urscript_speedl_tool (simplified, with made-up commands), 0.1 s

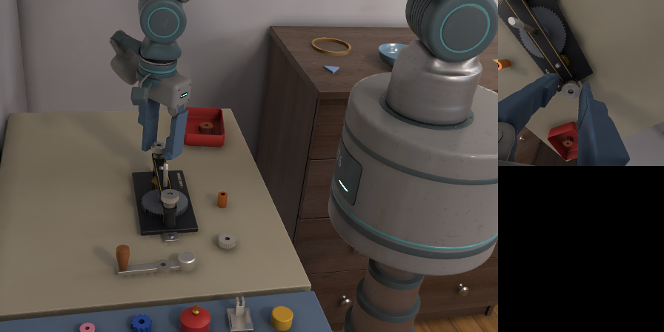R -122 582 995, -5 100 3, -84 -6 54, 38. Base. Camera 652, 5 52 85, 100 -10 0

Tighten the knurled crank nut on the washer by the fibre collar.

speedl(in_tool([0.032, -0.002, 0.000, 0.03, 0.12, -2.04]), a=5)
rq_move(147)
set_base([0.000, 0.000, 0.00])
